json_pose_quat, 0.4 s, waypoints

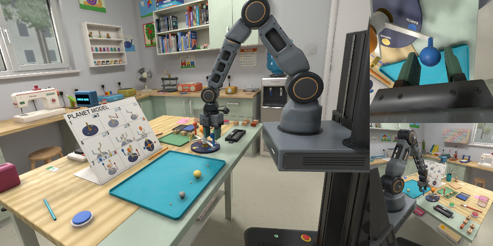R 403 -60 102, 0 0 -100, -86 50 0, 44. Base. Camera 349 844 437, 18 -94 -28, -98 -17 -8
{"arm": {"position": [0.403, -0.060, 0.102], "rotation": [0.002, 0.499, -0.867, 0.000], "gripper": 0.044}, "base": [0.000, 0.000, 0.000]}

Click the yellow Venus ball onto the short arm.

{"arm": {"position": [0.406, -0.050, 0.125], "rotation": [0.002, 0.499, -0.867, -0.002], "gripper": 0.047}}
